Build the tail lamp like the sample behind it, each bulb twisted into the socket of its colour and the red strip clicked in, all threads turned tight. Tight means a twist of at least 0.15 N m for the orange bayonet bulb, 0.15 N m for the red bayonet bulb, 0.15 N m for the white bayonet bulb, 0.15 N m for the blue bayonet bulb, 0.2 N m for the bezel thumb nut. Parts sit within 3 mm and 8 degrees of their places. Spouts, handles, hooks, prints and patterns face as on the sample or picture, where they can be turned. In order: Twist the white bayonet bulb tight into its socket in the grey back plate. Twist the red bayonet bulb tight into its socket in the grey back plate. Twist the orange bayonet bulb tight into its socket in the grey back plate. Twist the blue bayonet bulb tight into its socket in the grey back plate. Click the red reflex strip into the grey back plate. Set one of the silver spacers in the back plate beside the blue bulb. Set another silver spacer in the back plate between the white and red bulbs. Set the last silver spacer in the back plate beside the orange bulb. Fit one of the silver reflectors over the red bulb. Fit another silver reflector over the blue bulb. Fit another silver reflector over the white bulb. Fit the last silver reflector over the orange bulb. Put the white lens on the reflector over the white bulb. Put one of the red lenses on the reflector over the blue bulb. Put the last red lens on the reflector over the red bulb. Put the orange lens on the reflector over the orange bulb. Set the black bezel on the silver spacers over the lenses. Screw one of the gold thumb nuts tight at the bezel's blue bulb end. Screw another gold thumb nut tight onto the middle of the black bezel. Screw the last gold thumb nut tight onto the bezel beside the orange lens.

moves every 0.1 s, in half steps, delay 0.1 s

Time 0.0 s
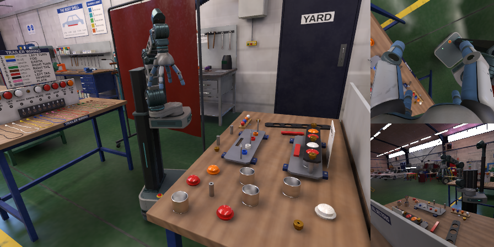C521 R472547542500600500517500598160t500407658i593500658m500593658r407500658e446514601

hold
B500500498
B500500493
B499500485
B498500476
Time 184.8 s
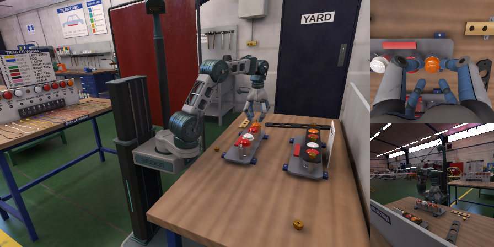C521 R591596522500600500596500526055t500463657i537500657m500537657r463500657e530528483

hold
R500500500
hold
B499500500
B492500500
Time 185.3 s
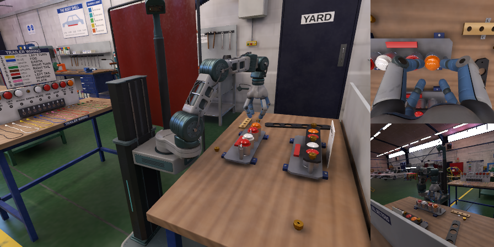C521 R591593523500600500596500526056t500463658i537500657m500537657r463500657e530527483

B480500499
B466500498
B454500497
R498498501 B446500497
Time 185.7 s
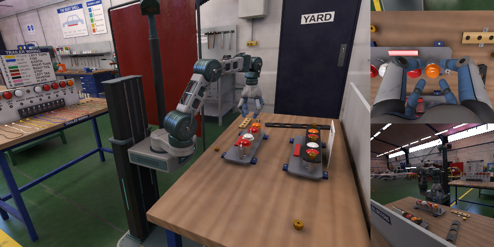C521 R582593527500600500597500526056t500463658i537500657m500537657r463500657e523527487

B441500497
B441500497
B444500496
B450500497
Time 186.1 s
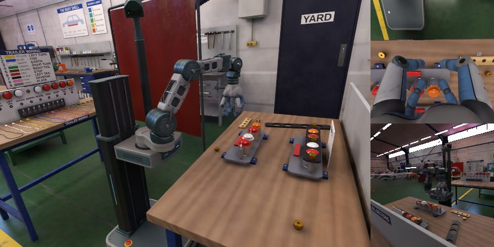C521 R560593539500600500597500525056t500463658i537500657m500537657r463500657e502527499

B460500497
B473500498
B488500499
B498500504
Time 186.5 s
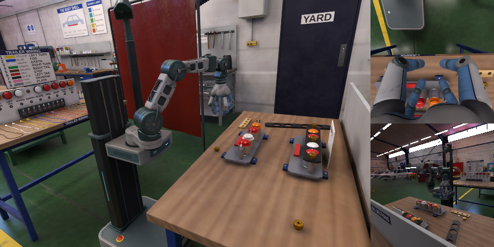C521 R546593546500600500597500525056t500463658i538500657m500537657r463500657e486527507

B502500511
B502500521
B502500531
R499500503 B503500539
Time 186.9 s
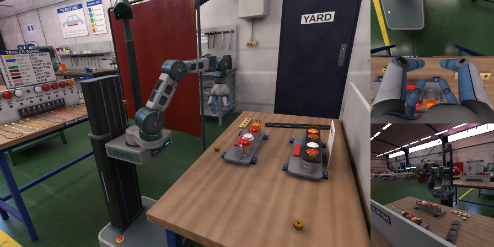C521 R546593550500600500596500528056t500463658i537500657m500537657r463500657e487527509

R499500503500498500500 B504500546
B505500552
B505500559
B505501565
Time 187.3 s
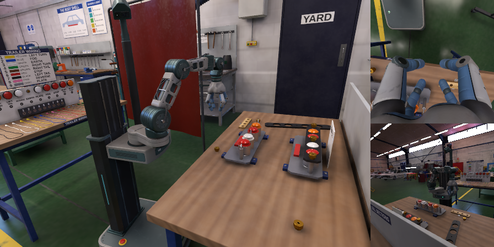C521 R543593568500600500590500543056t500463658i537500657m500537657r463500657e490527518

B505501570
B506501574
B507501577
R501500502 B507501580
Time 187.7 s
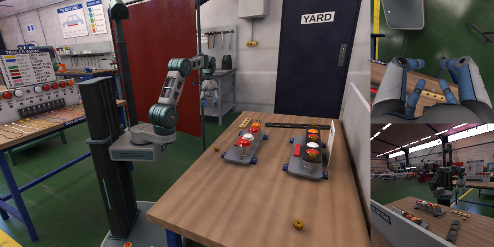C521 R534593594500600500579500561056t500463658i538500657m500537657r463500657e493527532

B506501582
R498500501 B506501582
B507501581
B507501580
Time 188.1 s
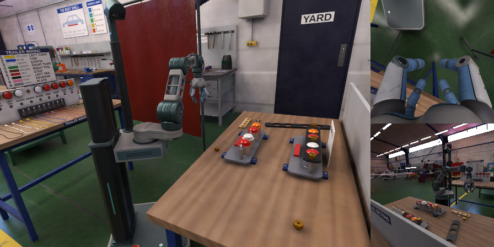C521 R516593620500600500562500579056t500463658i538500657m500537657r463500657e492527550

B506501577
B506501573
B505501569
B505501564
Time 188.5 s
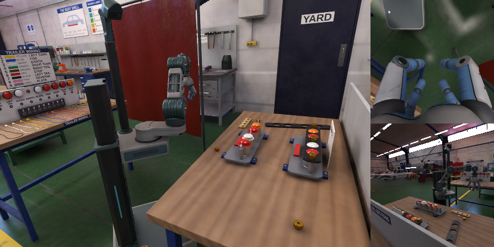C521 R495593639500600500542500591056t500463658i538500657m500537657r463500657e487527566

B505501557
B504501550
R502500499 B503501543
B502501536
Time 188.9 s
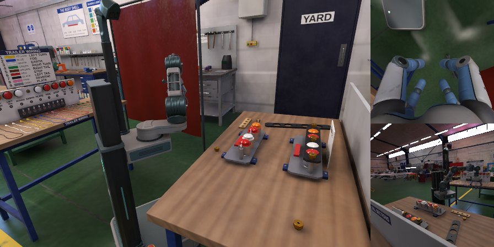C521 R477593650500600500526500597056t500463658i538500657m500537657r463500657e481527577

R502500499 B502501528
B502501519
R502500499 B501501510
R504500498 B500501500
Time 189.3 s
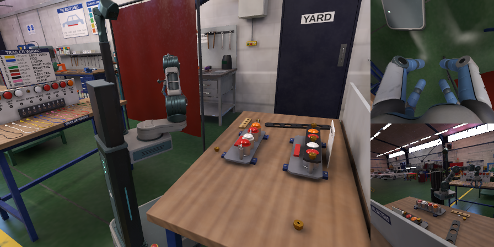C521 R469593654500600500518500598056t500463658i538500657m500537657r463500657e478527582

B502501491
B506500482
R501500502 B509500472
R503500501500502500500 B512500462
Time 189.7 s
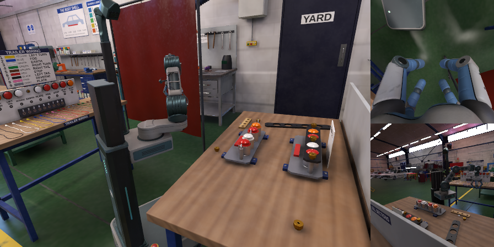C521 R474593653500600500521500598056t500463658i538500657m500537657r463500657e480527582

B514500454
R502500499 B517500446
B519499438
R502500499 B522499430
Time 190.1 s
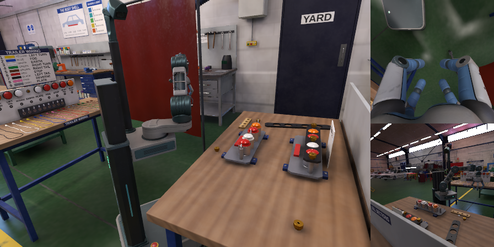C521 R496593650500600500535500594056t500463658i538500657m500537657r463500657e491527578

R504500498 B524498424
B525498420
B526498416
B527498414
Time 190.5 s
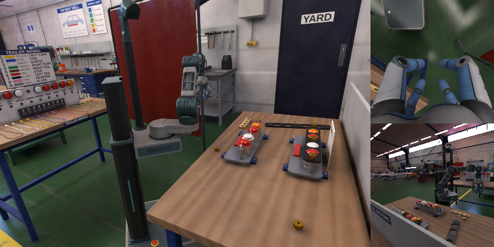C521 R530593637500600500554500584056t500463658i538500657m500537657r463500657e508527569

B528497412
B528497411
B527497413
B527497417
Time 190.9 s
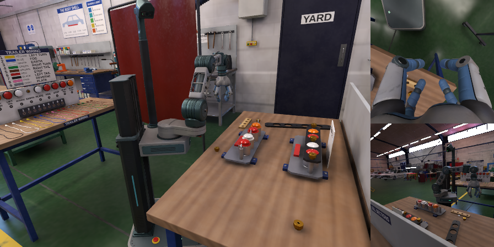C521 R564593614500600500573500568056t500463658i538500657m500537657r463500657e527527554

B526497420
B525497425
B524497430
B522498437
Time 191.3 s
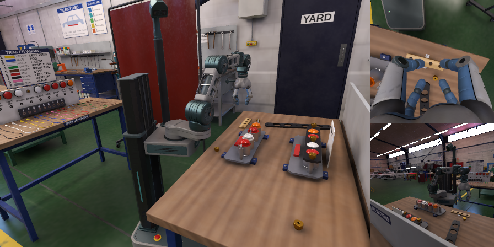C521 R591593585500600500587500549056t500463658i538500657m500537657r463500657e540527535

B519498445
B517498452
B514498459
R499500503 B511498467
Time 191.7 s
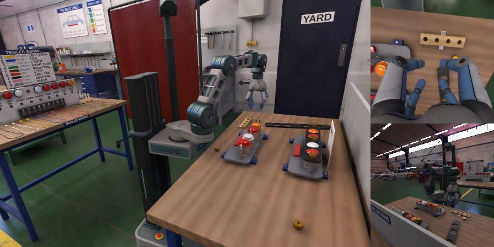C521 R605593562500600500594500534056t500463658i538500657m500537657r463500657e547527519

B508499476
B506499484
hold
hold
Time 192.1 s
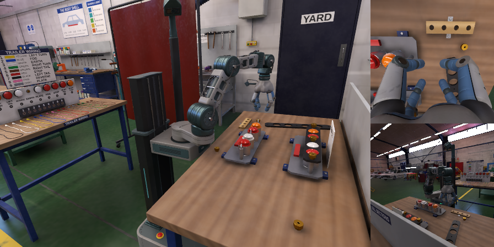C521 R609593552500600500596500527056t500463658i538500657m500537657r463500657e549527512

hold
hold
R500500500
hold
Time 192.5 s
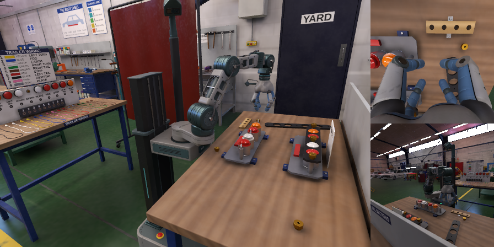C521 R609593552500600500596500527056t500463658i538500657m500537657r463500657e549527512

hold
hold
R511502499t500490500i509500500m500509500r491500500 B500500500
R525506502500502500500t500479500i521500500m500521500r479500500
R538512502501516502500t500477500i524500500m500524500r476500500
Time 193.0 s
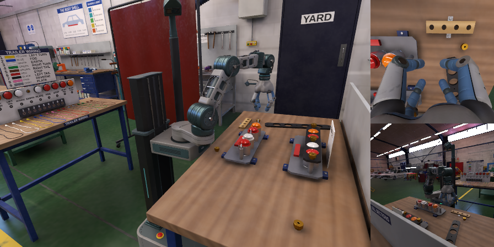C521 R610593552500600500596500527059t500461658i539500658m500539657r461500657e550527512

R547514502500530500500
R550514503500536500500m500509500
R551512505500536500500
R552512503500536500500i501500500
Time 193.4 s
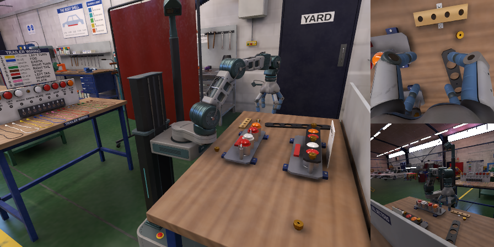C521 R619596553499600500600501510104t500438658i561500658m500561657r439500657e558531516

R552514503501536497500
R550514503501536497500
R550514503499538498500
R552514503500538500500
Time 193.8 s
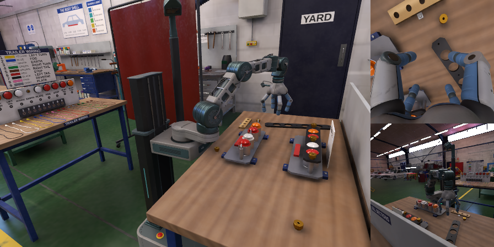C521 R630599554500600500599500483105t500438658i562500658m500562657r438500657e567536519

R553514504500536500500
R552512503499536498500e538516526
R551512505499536498500e536514530
R550514503501536497500e537516527
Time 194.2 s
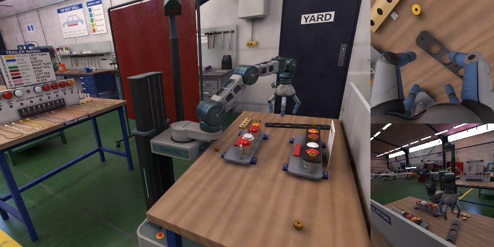C521 R641601554499600500590501457105t500438658i562500658m500562657r438500657e576541524

R552516503502536499500e537520527
R553512504500536500500e538520535
R551512505499536498500e538532535
R547516502499538498500
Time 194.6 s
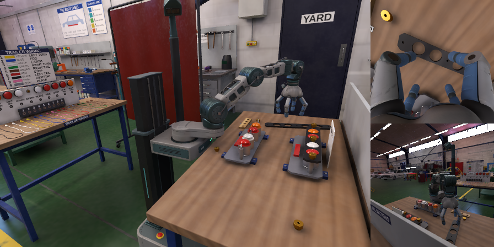C521 R652604555499600500575500434105t500438658i562500658m500562657r438500657e585545531

R544518500502538499500
R530516504500536500500e518518538
R517514503499532498500e504494529
R504506500499520498500
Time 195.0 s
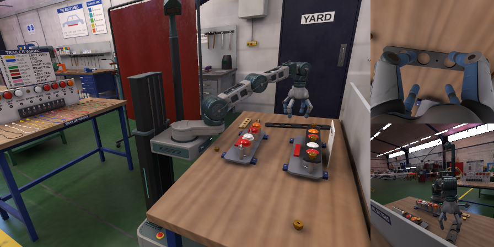C521 R661608556499600500555501416105t500438658i562500658m500562657r438500657e592554538

hold
R501502497500502500500
hold
hold
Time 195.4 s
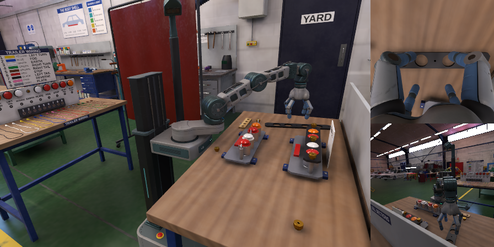C521 R662608556500600500546500411105t500438658i562500658m500562657r438500657e592553540

R504512498
R506528499e502500495
R510540502
R508544503
